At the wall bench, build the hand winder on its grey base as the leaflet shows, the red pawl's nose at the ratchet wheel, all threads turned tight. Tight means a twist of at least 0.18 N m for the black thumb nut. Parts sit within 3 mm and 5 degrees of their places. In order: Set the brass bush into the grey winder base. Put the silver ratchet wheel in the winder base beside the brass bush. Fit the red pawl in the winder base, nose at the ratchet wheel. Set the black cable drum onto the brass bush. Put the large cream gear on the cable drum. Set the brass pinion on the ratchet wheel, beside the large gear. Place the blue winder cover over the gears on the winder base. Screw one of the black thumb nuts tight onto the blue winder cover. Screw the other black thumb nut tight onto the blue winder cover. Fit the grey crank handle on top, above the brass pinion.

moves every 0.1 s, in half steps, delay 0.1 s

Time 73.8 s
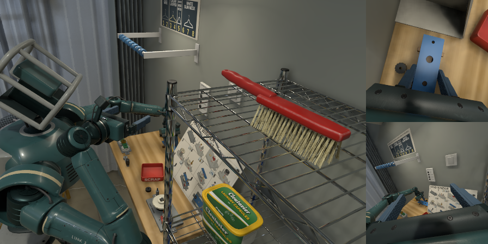C528 R467586425547507588588501453110e477641348 L495706553516591462409498458051e414642555

L500454500
L500472500
hold
hold
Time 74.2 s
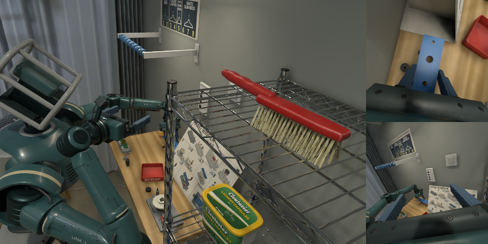C528 R467586424547507588588501453110e477641348 L495698553516591463409498458051e413639556

hold
L470494491
L440488479
L424482462499500498500
L425482444
